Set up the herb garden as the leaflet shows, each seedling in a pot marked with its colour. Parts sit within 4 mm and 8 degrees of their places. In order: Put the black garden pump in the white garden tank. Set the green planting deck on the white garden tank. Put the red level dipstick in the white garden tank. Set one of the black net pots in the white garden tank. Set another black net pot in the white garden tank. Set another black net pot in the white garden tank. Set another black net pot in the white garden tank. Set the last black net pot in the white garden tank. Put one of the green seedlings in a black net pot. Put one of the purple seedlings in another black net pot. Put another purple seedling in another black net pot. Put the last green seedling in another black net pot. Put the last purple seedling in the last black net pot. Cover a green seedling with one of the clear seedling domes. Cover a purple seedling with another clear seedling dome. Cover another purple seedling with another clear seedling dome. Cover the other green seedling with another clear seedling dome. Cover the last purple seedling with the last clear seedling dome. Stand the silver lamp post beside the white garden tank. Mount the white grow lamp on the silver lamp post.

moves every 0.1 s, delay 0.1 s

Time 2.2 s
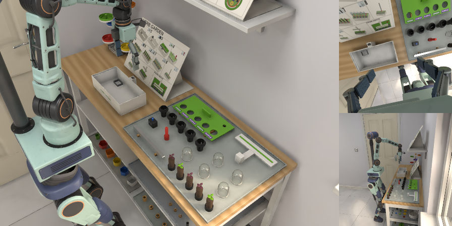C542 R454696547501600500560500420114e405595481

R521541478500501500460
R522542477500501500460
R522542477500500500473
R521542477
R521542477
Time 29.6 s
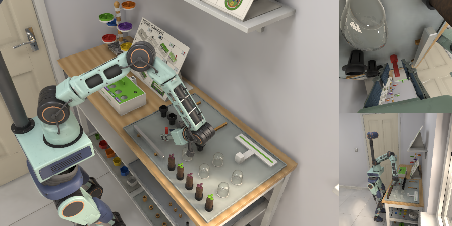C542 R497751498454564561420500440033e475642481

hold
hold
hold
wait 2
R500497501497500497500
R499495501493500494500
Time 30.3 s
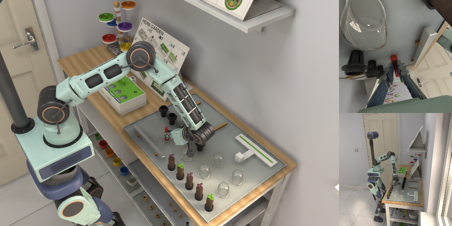C542 R497750498455566560420500440014e474641482

R499493502489500492500
R499494502487500490500
R499495502485500489500
R498497502484500489500
R498499502484500489500e469478526
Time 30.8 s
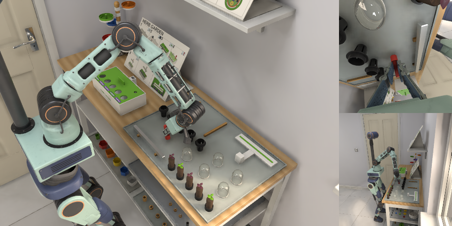C542 R496748499472588539420501440014e460625492

R498500502485500489500
R498499503485500489500
R499499502484500489500
R498501502484500489500
R498502503484500489500
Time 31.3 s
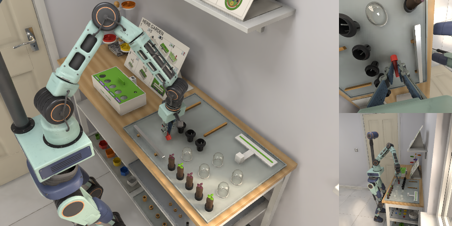C542 R495748500490598514420501440014e443616505

R498503503484500489500
R498503502484500489500
R498504502484500489500
R499504503485500489500
R498505503485500489500
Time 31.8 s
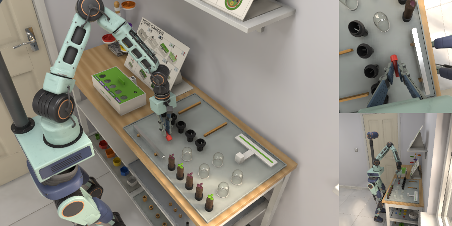C542 R494750502514598483420501440014e426619522

R498505502484500489500
R498506502484500489500e459538546
R499506503485500489500e457545544
R499506503485499489500e456551539
R499507503485499489500e457555533
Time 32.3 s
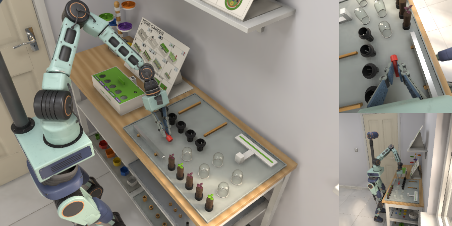C542 R493753503531586459420500440014e404640545

R499507502486500490500e463552525
R499507502488500491500e468548518
R499506501491500493500e477538511
R499504501494500496526e485526506
R500502500497500498500e492513503
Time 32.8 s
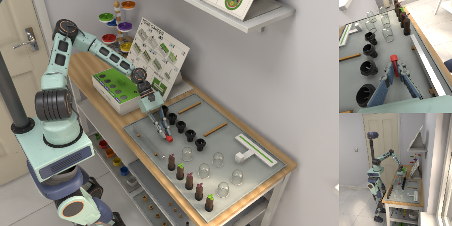C542 R493756504543570443420500440015e388663553

Re497504501
hold
hold
hold
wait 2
R500497499503500503500
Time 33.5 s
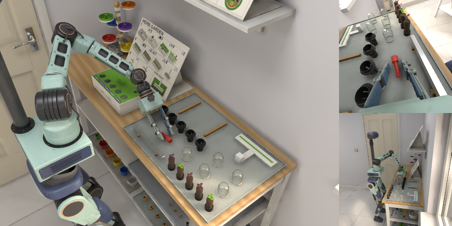C542 R493757504543569443420500440040e388664554

R500494499507500505503
R501491498511500507500
R501490497513500510504
R502491496513500511500
R502493497514500511500
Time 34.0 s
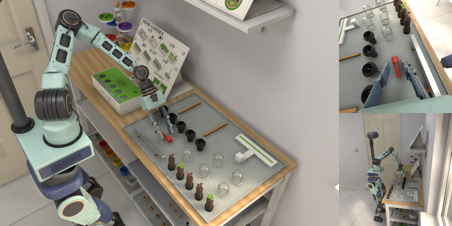C542 R493752503533583456420500440041e403639544

R502495496514501511500
R503497495514501511500
R504499496515500511500
R503500496515500510500
R503500495515500510500
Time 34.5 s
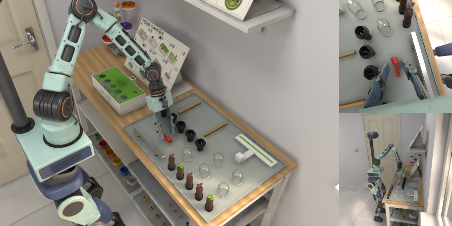C542 R495750500513598483420500440044e426620523

R503499496515500511500
R504499495515500511500
R503500496515500511500e531501472
R503500496514500510500
R504499496514500510500
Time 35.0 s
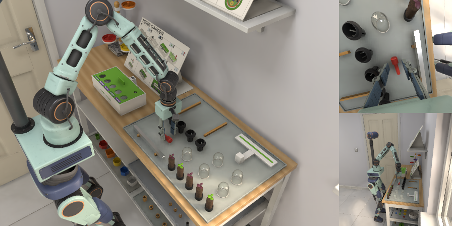C542 R497750498494600508420500440044e443618506

R504499495515500511500
R504500495515500511500
R503500495515500510500
R503499495515500510500
R503498496514501510500
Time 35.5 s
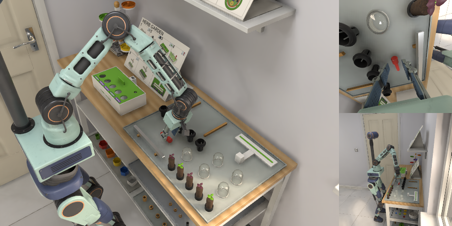C542 R499749495475591534420500440044e460625492

R503499496513500509500
R502500497510500507500
R502500498507500505500
hold
R500500499
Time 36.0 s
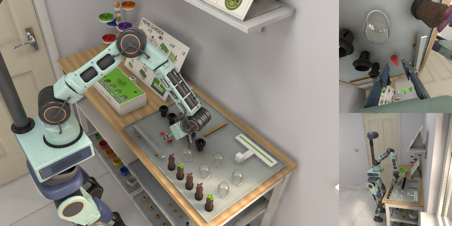C542 R500749494463579550420500440044e469633484

hold
hold
R500508500
R500515500
R500515499
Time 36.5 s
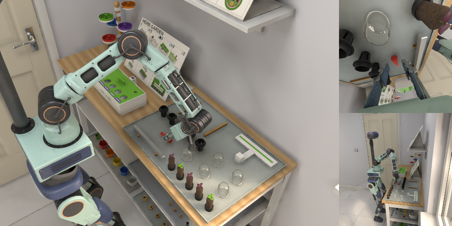C542 R500752494463579550420500440044e470635484

R500511499
R500508500
R500506501
hold
R500501500
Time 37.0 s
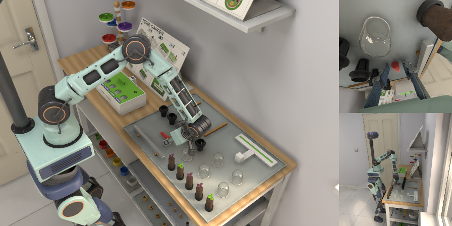C542 R500756493463579550420500440044e472637484

R500501500500500500474
hold
hold
hold
hold
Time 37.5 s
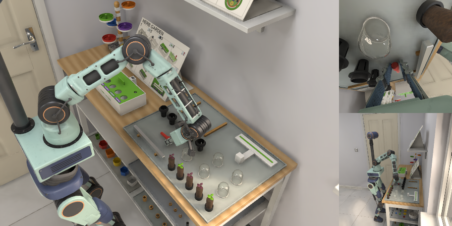C542 R500756493463579550420500440023e472637484

hold
hold
R500500500500500500494
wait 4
R500488501498500499500
R499476502496500497500e482477511
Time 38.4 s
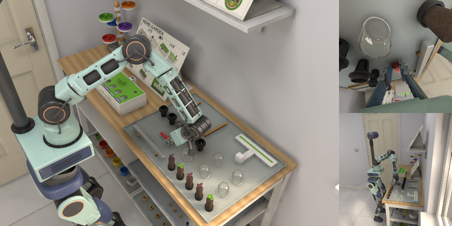C542 R500753494464580548420500440023e471636485

R497465505491500494500
R495460509487500491500
R491457515485500489500
R486460520485500490500
R484465526485500490500
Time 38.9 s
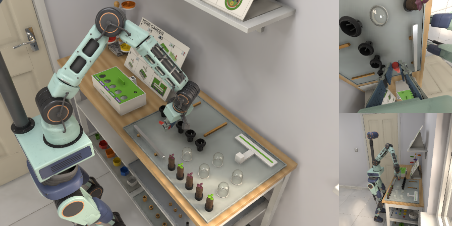C542 R496733500479593529420501440023e445613495

R482470530485500490500
R479475533485500490500
R478478535485500490500
R477481537484500490500
R477485539484500489500
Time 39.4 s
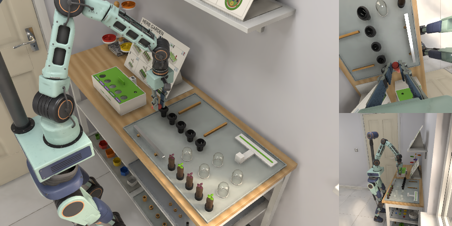C542 R483719520501600498420500440023e415601498

R476488539485500489500e462502519
R475490540485500489500
R475492540485500490500
R475494540485500490500
R475496540485500489500
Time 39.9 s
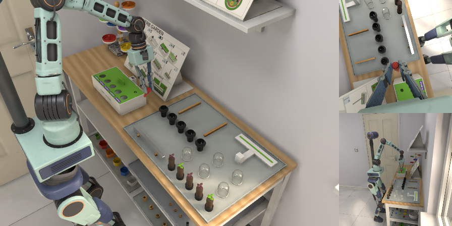C542 R471714539520594473420500440023e395606513

R474498541485500489500
R475500540485500489500
R475503540485500490500
R476507538486500490500
R479511533488500491500
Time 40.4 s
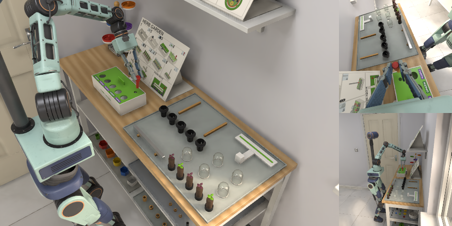C542 R456715563540575447420500440023e380627534

R487515521492500494500
R495517508496500497500
R500511501
R500504500
hold
